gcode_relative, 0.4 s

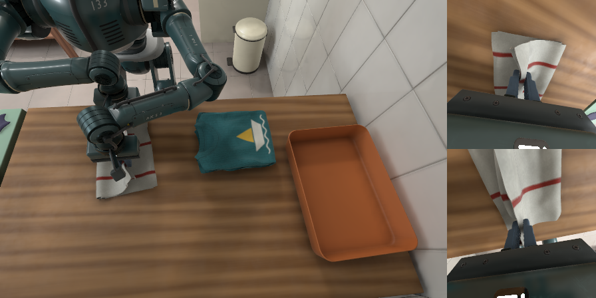R 362 87 77, 1 -12 -99, 10 -99 12, 10. L 513 98 76, 1 -13 -99, 10 -99 13, 12. Base. Camera 751 349 665, -41 6 -91, 7 100 3

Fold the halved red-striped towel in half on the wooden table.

T1 G91 G1 X-3.0 Y12.8 Z-20.4 A-1.1 B-0.3 C1.7 S7.7
T2 G91 G1 X-2.0 Y14.9 Z-20.5 A-0.7 B0.0 C1.5 S9.7
